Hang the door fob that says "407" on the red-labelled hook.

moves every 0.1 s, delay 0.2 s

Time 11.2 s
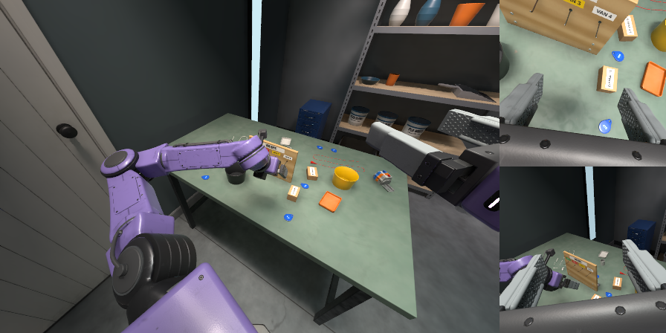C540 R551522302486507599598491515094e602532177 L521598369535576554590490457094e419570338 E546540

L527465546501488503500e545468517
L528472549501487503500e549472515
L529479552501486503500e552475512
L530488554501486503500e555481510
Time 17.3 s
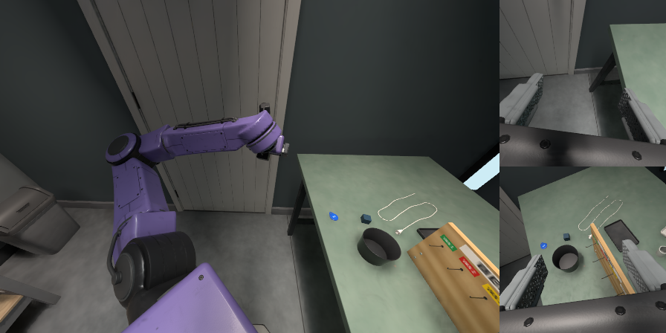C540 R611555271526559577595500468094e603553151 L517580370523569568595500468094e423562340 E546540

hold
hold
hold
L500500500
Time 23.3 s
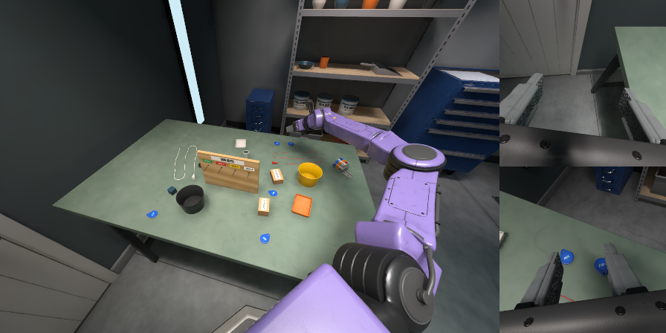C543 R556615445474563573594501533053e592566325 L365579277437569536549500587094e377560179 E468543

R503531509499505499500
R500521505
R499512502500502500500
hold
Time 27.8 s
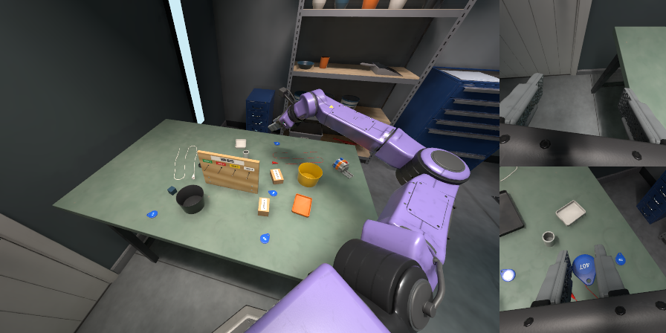C543 R521588411453568556552471580031e601564318 L365579277437569535549500587094e376560179 E468543

R455486450502482493500
R455488450502482492500
R455490450501482492500
R455493450502481492500
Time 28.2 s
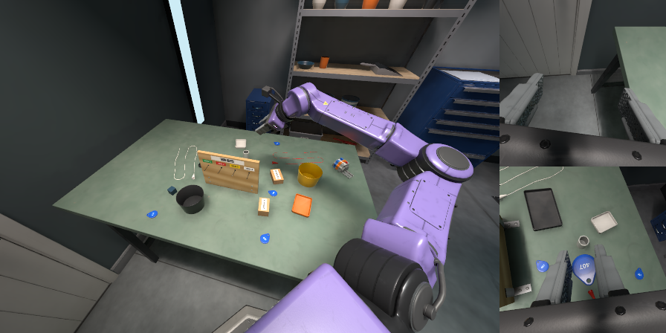C543 R505582394448571547532465588031e599560319 L365579277437569535549500587094e377560179 E468543

R455496450502480493500
R455499450502480492500
R455502451502479492500
R456506452502479492500
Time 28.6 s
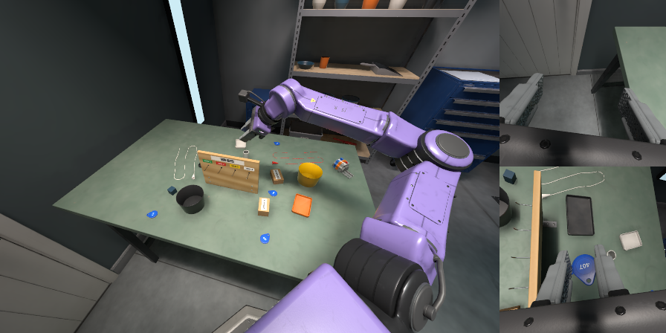C543 R489580376446576537507460592031e593552321 L365579277437569535549500587094e377560179 E468543

R458510455502479492500
R462515459502479492500
R466518463503479492500
R470523469503478492500
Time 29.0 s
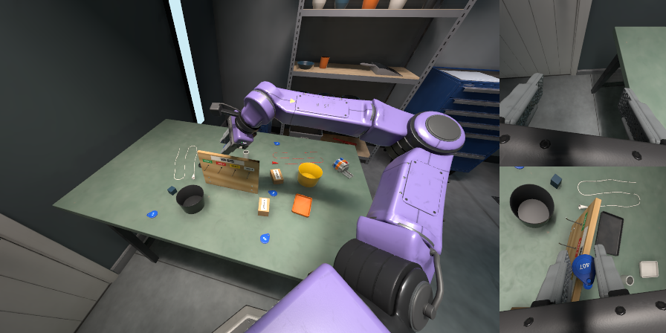C543 R474582360447580526480458589031e583544325 L365579277437569535549500587094e377560179 E468543

R474527474502478491500
R479533481502479491500
R484536487502480492500
R490536493502482493500
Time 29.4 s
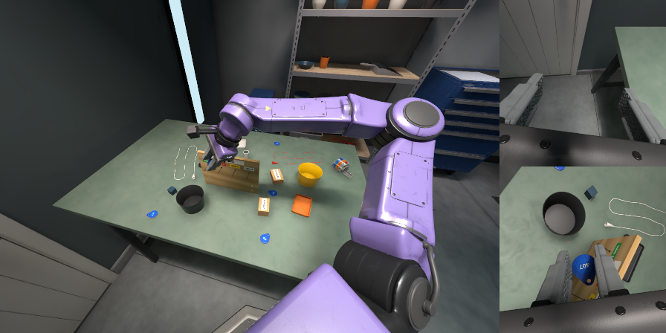C543 R464591349450586515453459578031e572541328 L365579277437569535549500587094e377560179 E468543

R495533498502485494500
R499526502502489496500
R501520503501493498500
R501512502
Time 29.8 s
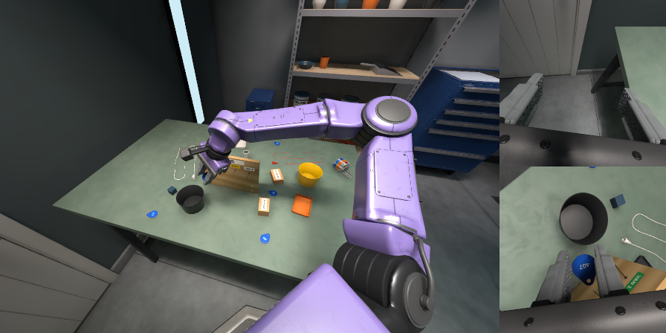C543 R460603346456590507434463565031e566543331 L365579277437569535549500587094e377560179 E468543

hold
hold
hold
R503500504
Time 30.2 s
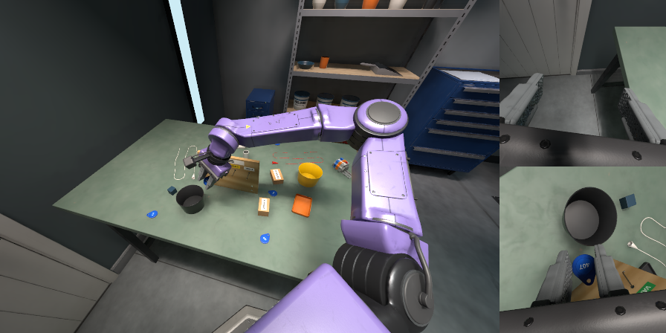C543 R460607347457590505431463562031e566544332 L365579277437569535549500587094e377560179 E468543

R505501508
R508501513499500500500
R509502514
R508502513
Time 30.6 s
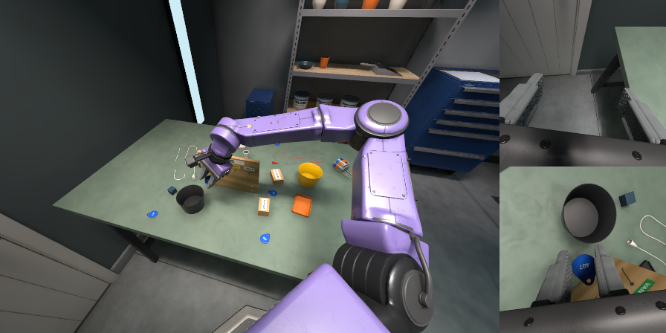C543 R462607350457590505431463562031e567545332 L365579277437569535549500587094e377560179 E468543

R506503511
R504502508500501500500
R502502505
hold
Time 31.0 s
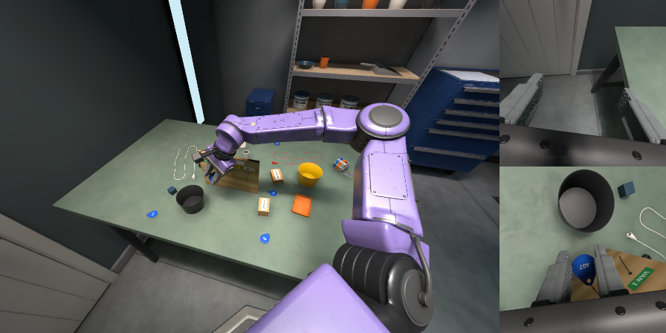C543 R464608354457590505431463563031e569546332 L365579277437569535549500587094e377560179 E468543

hold
R500500500
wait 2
R500501501
R501503502
R501504502
R501504502
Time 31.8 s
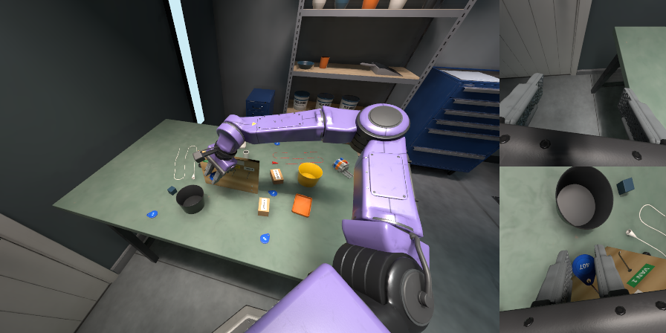C543 R464609354457590505431463563031e569546333 L365579277437569535549500587094e377560179 E468543

R501504503501500499500
R501505503504500499500
R501506503508500498500
R501506503513500497500
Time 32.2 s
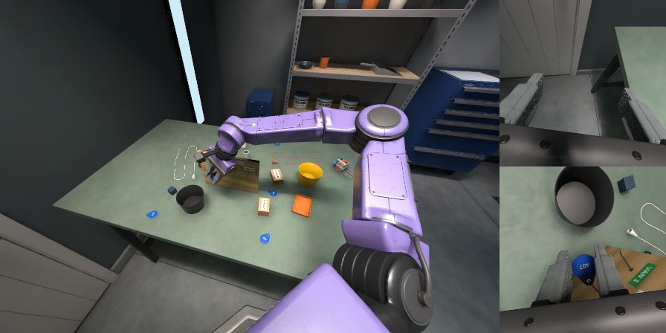C543 R465610355457590505431463563031e568547333 L365579277437569535549500587094e377560179 E468543

R501506504517500495500
R501506504520500494500
R501505505521500494500
R501504506521500495500
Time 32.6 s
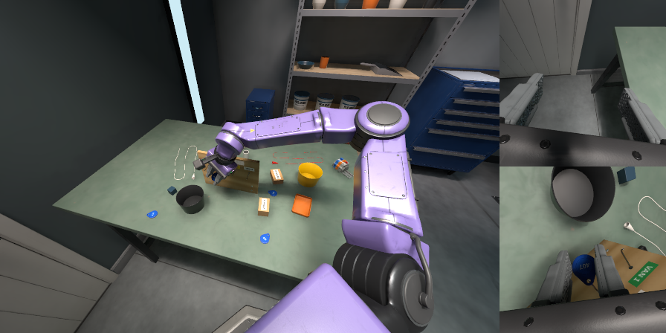C543 R465613357461590520429457556031e566543332 L365579277437569535549500587094e376560179 E468543

R502503506520500495500
R502503506519500495500
R502502506515500496500
R500501504509500498500
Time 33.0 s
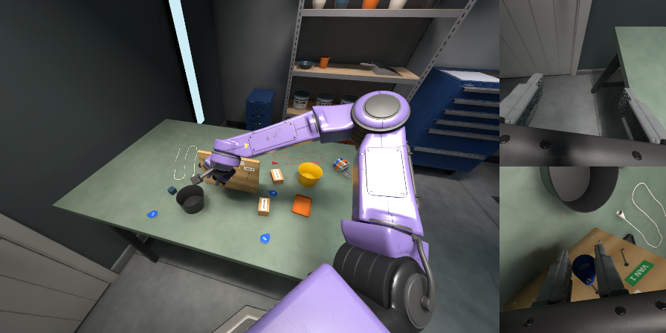C543 R465614359467584542426449544031e561537330 L365579277437569535549500587094e377560179 E468543

hold
hold
hold
R500500500500500500512
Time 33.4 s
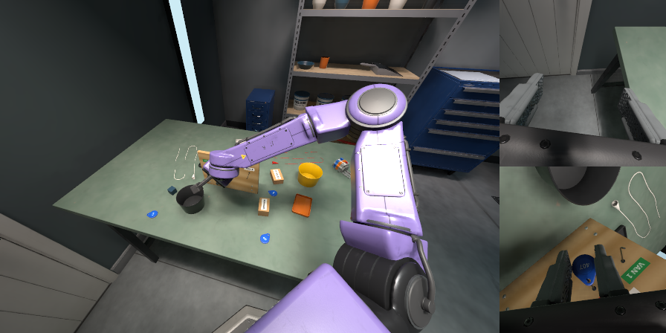C543 R466615360469580551425447539031e559536329 L365579277437569535549500587094e377560179 E468543

hold
hold
hold
R501499498
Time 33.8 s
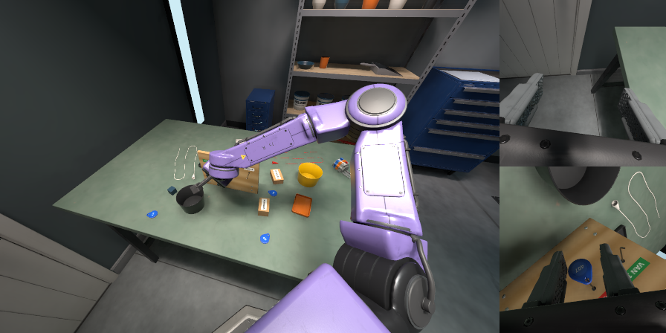C543 R466615360469580551425446539043e559536329 L365579277437569535549500587094e377560179 E468543

R501497494
R500492487
R500487479
R500482472
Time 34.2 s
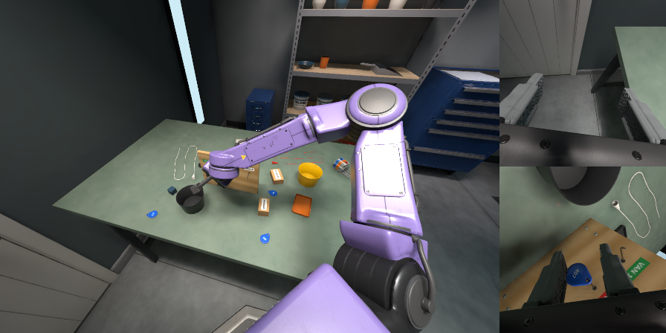C543 R466614359469580551425446539043e559535329 L365579277437569535549500587094e377560179 E468543

R500478467
R500478467
R500481471e501490492
R500487479e500494495
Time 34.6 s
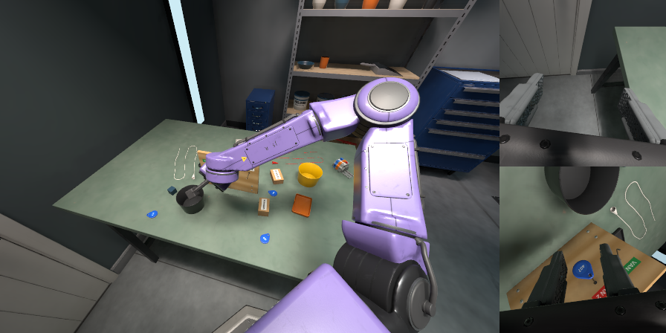C543 R466608349469580551425446538043e560530325 L365579277437569535549500587094e377560179 E468543

R500493489
hold
hold
hold
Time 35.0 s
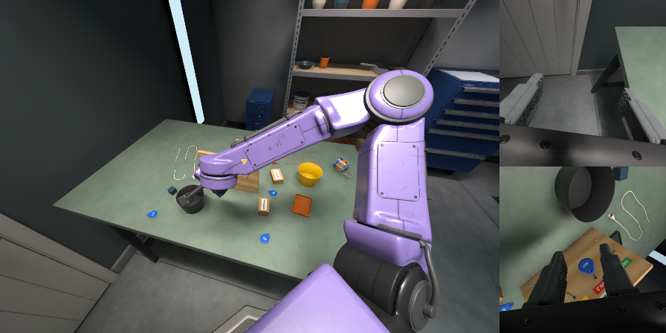C543 R466603342469580551425446538043e560529324 L365579277437569535549500587094e377560179 E468543

hold
hold
hold
hold
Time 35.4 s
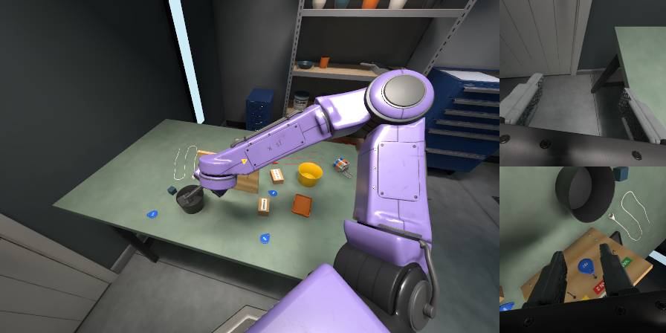C543 R466603342469580551425447539043e560529324 L365579277437569535549500587094e377560179 E468543

hold
hold
hold
hold
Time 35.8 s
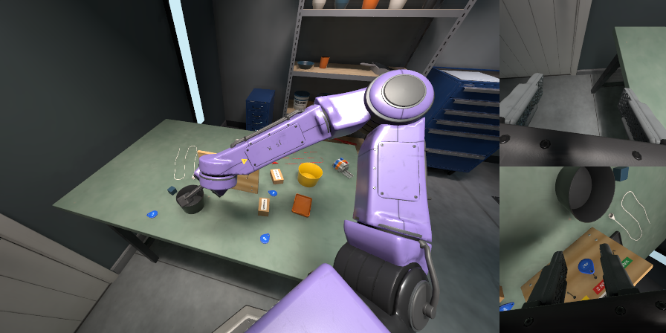C543 R466603342469580551425447539043e560529324 L365579277437569535549500587094e377560179 E468543

hold
hold
hold
hold
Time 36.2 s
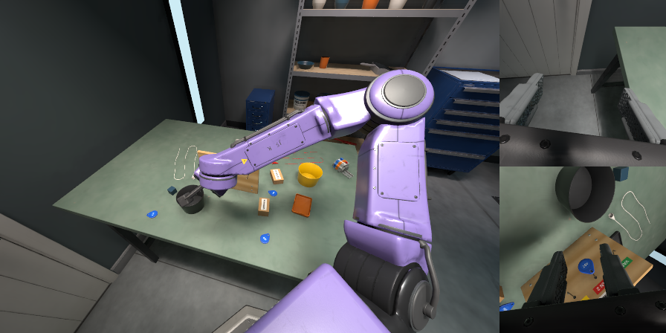C543 R466603342469580551425447539043e560529324 L365579277437569535549500587094e377560179 E468543

done
